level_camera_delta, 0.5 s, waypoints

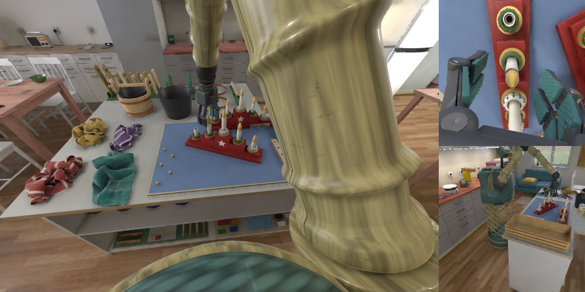R -51 411 630, 0 100 1, 63 0 78, 73. Base. Head -20 43. Camera 592, 0 68 73, 100 0 0

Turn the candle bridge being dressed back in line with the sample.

R462477513500479500500 B500500500
